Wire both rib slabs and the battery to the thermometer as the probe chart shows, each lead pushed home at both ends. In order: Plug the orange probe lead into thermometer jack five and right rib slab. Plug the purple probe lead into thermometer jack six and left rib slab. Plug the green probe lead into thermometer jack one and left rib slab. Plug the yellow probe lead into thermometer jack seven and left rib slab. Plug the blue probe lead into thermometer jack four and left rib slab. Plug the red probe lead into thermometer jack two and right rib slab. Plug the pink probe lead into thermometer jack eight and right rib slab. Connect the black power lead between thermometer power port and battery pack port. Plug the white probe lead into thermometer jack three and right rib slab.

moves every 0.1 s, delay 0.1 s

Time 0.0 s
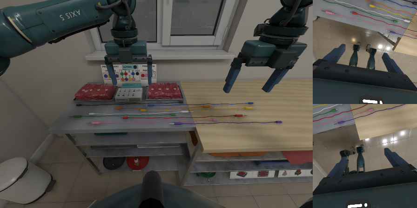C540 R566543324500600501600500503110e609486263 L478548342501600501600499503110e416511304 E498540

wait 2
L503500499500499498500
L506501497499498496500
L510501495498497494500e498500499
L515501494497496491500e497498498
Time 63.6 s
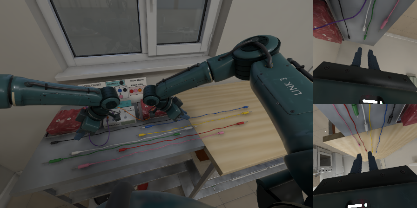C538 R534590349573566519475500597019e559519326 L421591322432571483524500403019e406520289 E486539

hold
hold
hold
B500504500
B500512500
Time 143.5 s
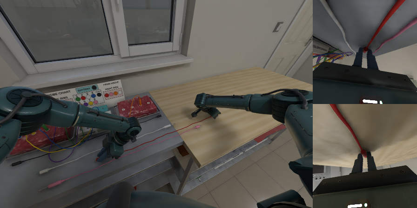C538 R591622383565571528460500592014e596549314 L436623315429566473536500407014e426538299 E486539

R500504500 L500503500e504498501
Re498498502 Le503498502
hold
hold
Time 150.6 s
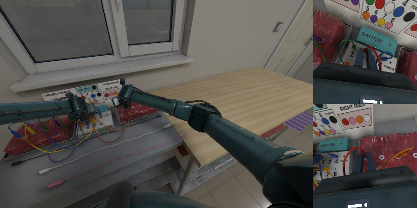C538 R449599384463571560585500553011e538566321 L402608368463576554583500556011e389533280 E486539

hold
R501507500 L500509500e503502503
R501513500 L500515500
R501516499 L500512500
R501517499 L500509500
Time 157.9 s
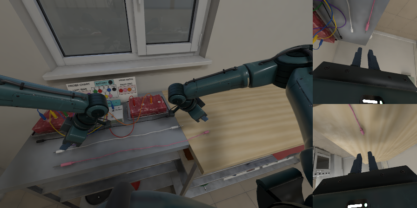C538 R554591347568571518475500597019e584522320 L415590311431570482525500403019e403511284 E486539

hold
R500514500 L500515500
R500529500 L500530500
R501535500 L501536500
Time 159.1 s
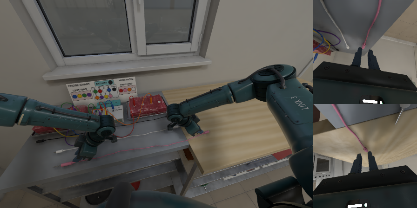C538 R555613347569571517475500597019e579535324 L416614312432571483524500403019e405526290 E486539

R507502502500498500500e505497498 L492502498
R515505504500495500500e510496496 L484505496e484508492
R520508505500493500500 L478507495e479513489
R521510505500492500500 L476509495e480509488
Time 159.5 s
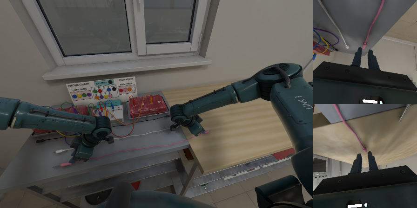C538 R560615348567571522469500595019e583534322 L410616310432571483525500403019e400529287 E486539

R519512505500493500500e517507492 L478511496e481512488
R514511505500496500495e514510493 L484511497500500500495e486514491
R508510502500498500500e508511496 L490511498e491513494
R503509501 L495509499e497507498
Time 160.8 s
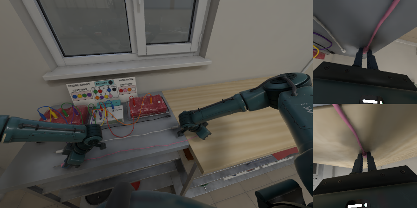C538 R567622350566571527462500593012e589539319 L402623309431570483525500403012e394536284 E486539

L500500500
R500501500500500500500
hold
hold
hold
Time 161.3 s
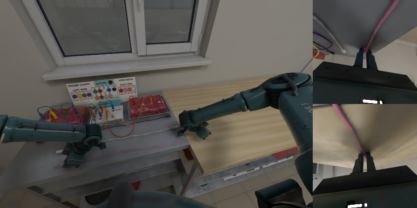C538 R567622350566571527462500593011e589539319 L402623309432571483525500403011e394536284 E486539

hold
R500500500 L501500500
R499496499 L501495500
R497489499 L503489501
R493481499501500501500 L504481501501499500500
R489477498503500502500 L506475502502498499500
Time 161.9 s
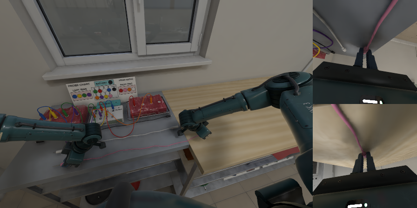C538 R566619350565571527462500593011e590537319 L403619309432571483525500403011e393533283 E486539

R480476498508500504500 L506472502506495497500
R471479499513501507500 L505473502510491495500
R462485501518501511500 L503476501515487492500
R457490502522502514500e484501508 L500478501518485490500
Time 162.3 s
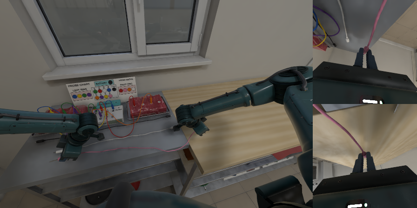C538 R555609349559571537464483592011e587534320 L405608310438577485534510407011e387526277 E486539

R454493502523503517500e480504509 L499479501520483489500
R452493502522503518500 L499480502520483489500
R450493501521504520500 L499480502520483489500e480491468
R448493501519505522500 L498480502520482489500
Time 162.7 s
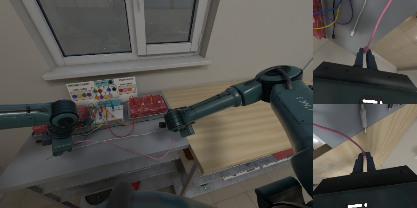C538 R535605350543568559477445581011e578537324 L405598310454589497559528424011e378521263 E486539

R447493501517506523500 L498479503520482489500
R447492500515507524500e469513506 L498478503521483489500
R446493499513508525500e469513505 L498479503520483489500
R445494499510508526500e467514503 L498478503520483489500
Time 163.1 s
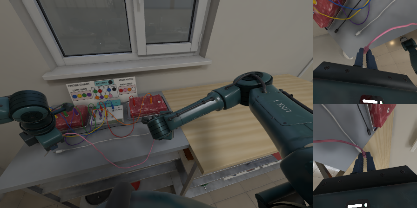C538 R512602350526564572508424565011e564543327 L404589311468594515581535453011e370522248 E486539

R445496499507509526500e468516501 L497478504520483489500
R445497498505509527500e469517499 L497477504521483489500
R445498497502509528500e473516498 L497478503521483489500
R445499497499509528500 L495478503520483489500
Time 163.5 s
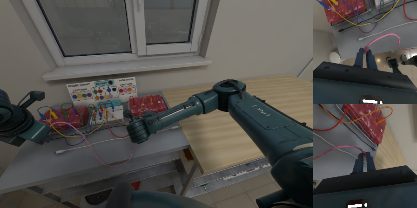C538 R488601349511565576546429554011e551550327 L403579313477590537595529487011e366525234 E486539

R446499498496508527500 L491481503520483489500
R446499497494507528500 L488483503520482489500
R447499497493506528500e482515494 L486487501519484491500
R448499498492505528500e484513494 L486491501516487492500
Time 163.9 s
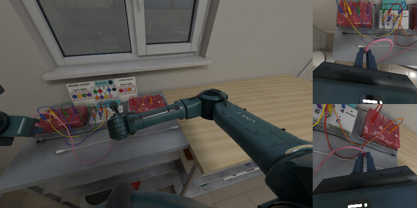C538 R464600348492570571577459549011e541558324 L398571314479579557597512519011e365530221 E486539

R453499503492503525500 L488494501512491494500
R457499511492501521500 L492496500508494496500
R466500525494500516500 L496499500504497498500
R475501536497500510500
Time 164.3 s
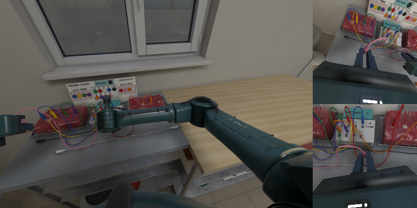C538 R444599351470572563587493548011e535562322 L394568314477571567595500532011e365533215 E486539

R482503544499500505500e487495498
R488506545
R492508538
R494510529
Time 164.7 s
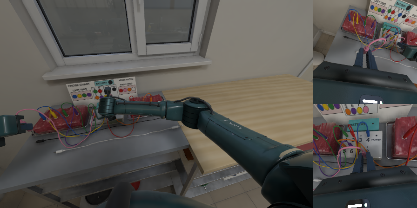C538 R437601369466571562588500548011e528561320 L394568314477571567595500532011e365534215 E486539

R497508519
R499505511
R500503506
hold
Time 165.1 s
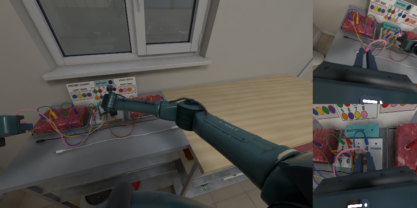C538 R435604376466571562588500548011e525561319 L394568314477571567595500532011e365533215 E486539

hold
hold
hold
R499502499
R498505499
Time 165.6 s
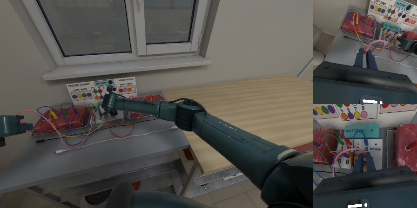C538 R435604376466571562588500548011e525561319 L394568314477571567595500532011e365533215 E486539

R498506499
R500506500
R500505500
R500505500
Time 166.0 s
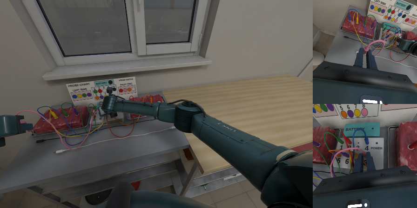C538 R434607376466571562588500548011e524562318 L394568314477571567595500532011e365533215 E486539

hold
hold
hold
R501509499
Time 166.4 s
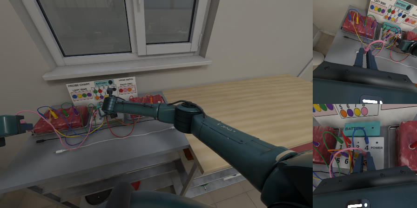C538 R434607376466571562588500548011e524563318 L394568314477571567595500532011e365533215 E486539

R501515499
R500513500
hold
hold
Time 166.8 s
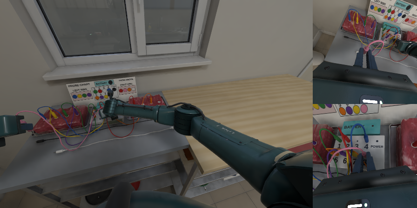C538 R434610376465570563587500548011e524564317 L394568314477571567595500532011e365534215 E486539

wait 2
R501503500
R501500500
R500499500
hold
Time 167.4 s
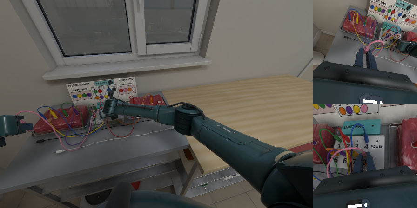C538 R434610376466571562587500549011e524564317 L394568314477571567595500532011e365533215 E486539

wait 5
R501498500
hold
hold
R500502500
R500505499
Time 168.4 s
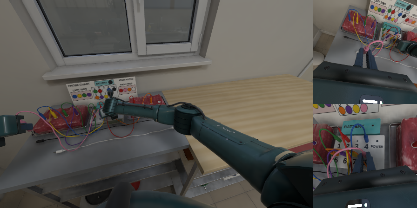C538 R434610376466571561587500548011e524564317 L394568314477571567595500532011e365533215 E486539

hold
hold
R501504500
R501502500499500500514
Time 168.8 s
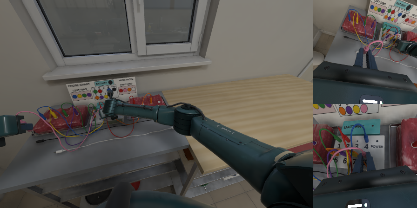C538 R434610376466570562587500548011e524564317 L394568314477571567595500532011e365534215 E486539

R501502500499500500508
hold
hold
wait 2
R502495495e504495504
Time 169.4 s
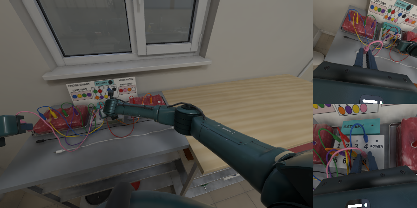C538 R435610376466571562588500548019e524564317 L394568314477571567595500532011e365533215 E486539

R505489491 L502500501
R509479486 L511504508500501500500
R513472480 L522508517500503500500
R523469479499501499500 L532512526500505500500
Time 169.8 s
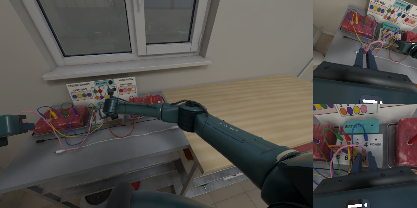C538 R437604371465571562587500549019e531562321 L397569316478571567595500531011e365531221 E486539

R534471481498502499500 L540516531500507500500e505485553
R546478487498503499500 L546518534500508500500e511485560
R556485493497504499500e550493508 L548518536500508500500
R563490497497505498500e554494504 L549518537500508500500
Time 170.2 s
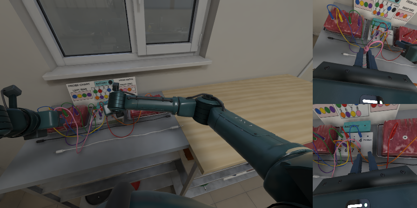C538 R454593364468572561589500546019e549559325 L415576330485571569598500521011e369525246 E486539

R565492499497506498500e556495499 L548517537500508500500
R565494499496506499500e555494495 L548517536500509499500
R565494499496505499500 L548518536500509499500
R565494499497505498500 L546517537501508500500
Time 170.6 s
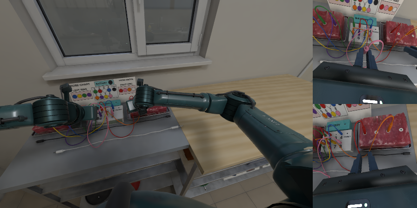C538 R482590363474576560592501538019e573556323 L436584346494571570600500509011e381526270 E486539

R566494500497505498500 L546515539501507500500
R566494499497505498500 L543512542501505500500e540507538
R566494499497504499500 L540509546500504500500
R564494499497504499500e550483468 L535505549
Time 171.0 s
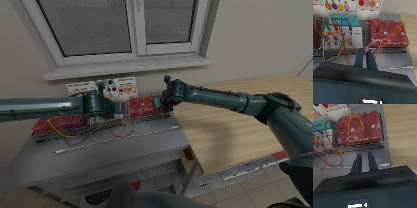C538 R510587362480579558595500532019e597553312 L456590364500571570600500500011e399530287 E486539

R563494499497504499500 L532503551
R559493499498504499500 L529503550501500500500
R553495499498504499500 L526504545
R540496500498503499500 L521506538
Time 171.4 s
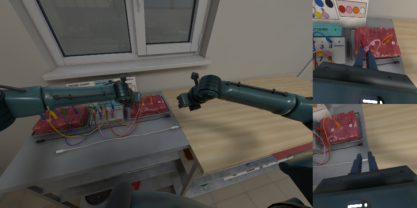C538 R536585361484581557596500527019e615546297 L470593385501572570600500499011e420536297 E486539

R524497500 L515507528e535509508
R511499500 L509505519e524506504
L505503512501500500500
L502503505
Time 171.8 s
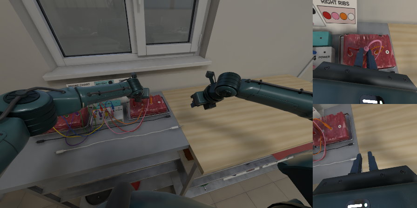C538 R546584361485582556597500525019e618544292 L476596396501571570600500499011e432540300 E486539

hold
R500500500 L499500500
hold
hold
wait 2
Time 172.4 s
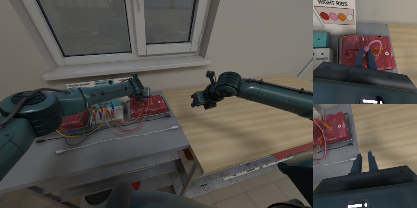C538 R546584361486582556597500525019e618544292 L476596396501571570600500499011e432540300 E486539

R500501500
hold
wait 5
L504501505
L508502510
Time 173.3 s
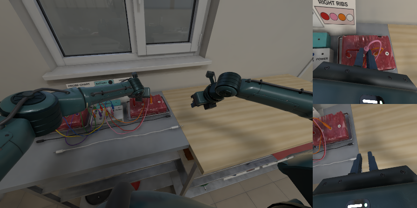C538 R546584361486582556597500525019e618544292 L476596397500571570600500499011e433541300 E486539

L511503512
L510502511
L507501506
L502500501
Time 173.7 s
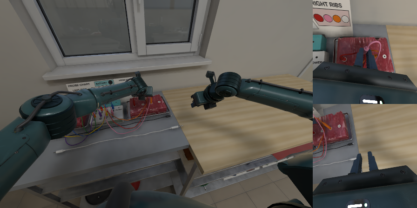C538 R546584361486582556597500525019e618544292 L480597401500571570600500499011e442543300 E486539

L496500495
L492500491
L490500489
L491501489
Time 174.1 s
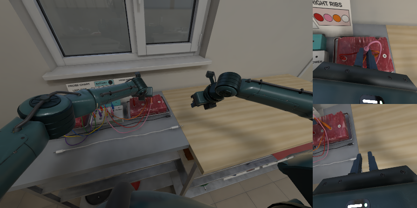C538 R546584361486582556597500525019e618544292 L479597399501571570600500499011e435542300 E486539

L495500493
hold
L500500500
hold
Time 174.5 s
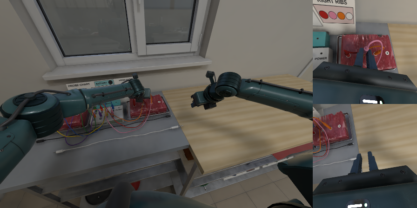C538 R546584361486582556597500525019e618544292 L477597396501571570600500499011e432541299 E486539

hold
hold
L500487500
L500474501e497484500
L499470504e499483499
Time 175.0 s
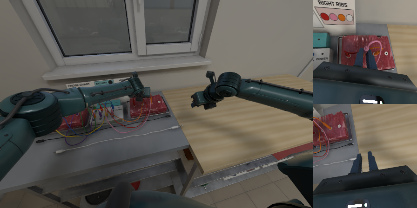C538 R546584361486582556597500525019e618544292 L477592396501571570600500499011e431538299 E486539

L498475506e502488500
L499485505e503492500
L500495502e502496500
hold
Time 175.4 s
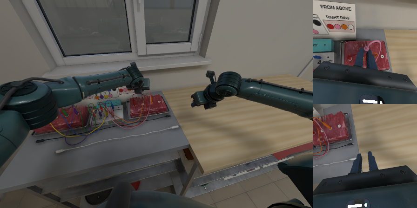C538 R546583361486582556597500525019e618544292 L476584398501571570600500499011e432534300 E486539

hold
hold
L500500500
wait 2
L500493500
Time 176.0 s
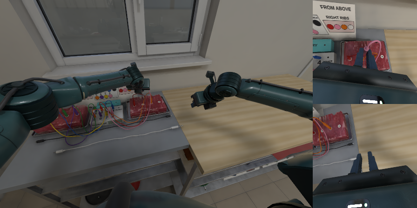C538 R546584361486582556597500525019e618544292 L476585398501571570600500499011e432534300 E486539

L499486500
L499483500
L499485502
L497492508
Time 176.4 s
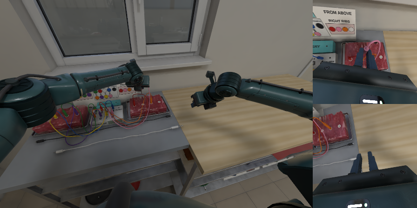C538 R546584361486582556597500525019e618544292 L476579398501571570600500499011e432531299 E486539

L495500514
L497511511
L499520504
L500529499
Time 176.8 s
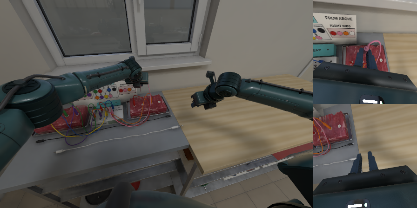C538 R546584361486582556597500525019e618544292 L475581402501571570600500499011e435535300 E486539

L500534498
L502532495
L504526491e497507499
L507518487
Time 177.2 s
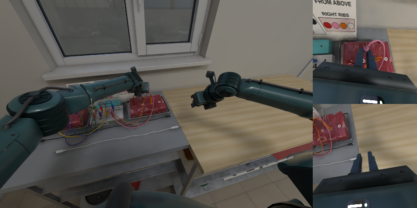C538 R546584361486582556597500525019e618544292 L475595400501571570600500499011e435541300 E486539

L511509485
L513504485
L513501487
L510500491
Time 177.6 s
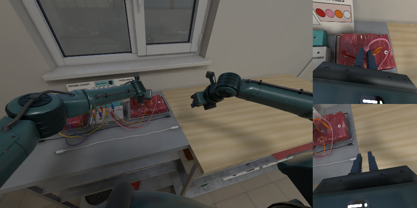C538 R546584361486582556597500525019e618544292 L480599395501571570600500499011e434541300 E486539

L507500494
L504500497
L501500499
L494499504
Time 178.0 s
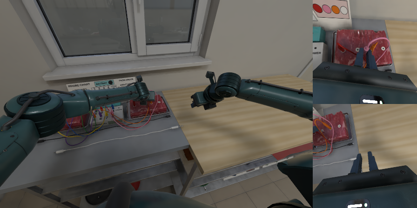C538 R546584361486582556597500525019e618544292 L483599392501571570600500499011e434541300 E486539

L489498507
L486498509
L487498508
L491498505
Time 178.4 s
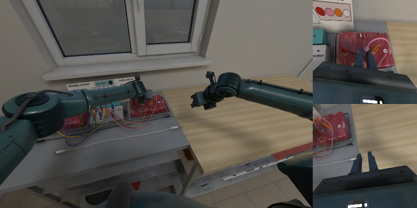C538 R546584361486582556597500525019e618544292 L478598395501571570600500499011e432541300 E486539

L497499502
hold
hold
hold
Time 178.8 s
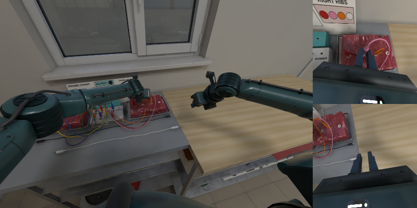C538 R546584361486582556597500525019e618544292 L476598396501571570600500499011e432541299 E486539

L501503500
L501506500
L501508500
L500507500
L500504500
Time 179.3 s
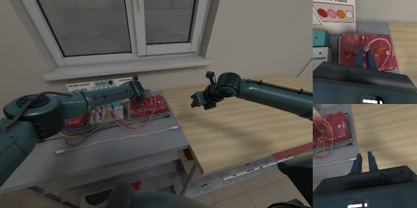C538 R546584361486582556597500525019e618544292 L477600396501571570600500499011e433543299 E486539

hold
hold
L500506500
L500512500
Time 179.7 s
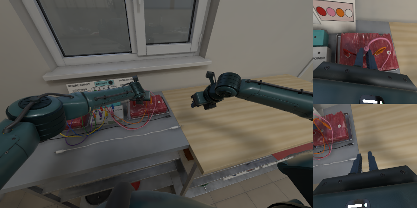C538 R546584361486582556597500525019e618544292 L477601396501571570600500499011e433544299 E486539

L500515500
L500515500e504505500
L500516500
L500518501
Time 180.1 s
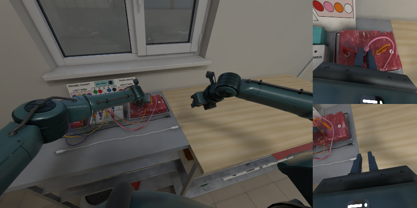C538 R546584361486582556597500525019e618544292 L477606396500571571600501499011e434546300 E486539

L500514501
hold
hold
hold
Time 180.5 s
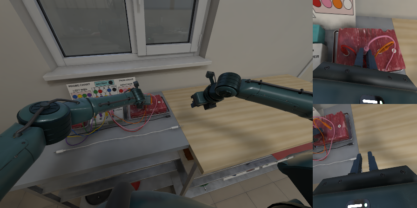C538 R546584361486582556597500525019e618544293 L477608397500571571600501499011e435547300 E486539

R500501501
hold
L500504500
L500500500
L500499500
hold
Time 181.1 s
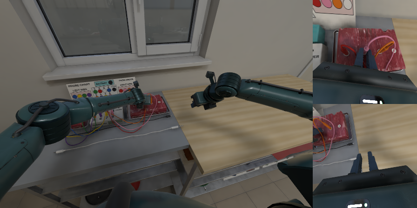C538 R546584361486582556597500525019e618544292 L477608396501571571600501499011e434547299 E486539

hold
L500499500500500500514
L500499500500500500508
hold
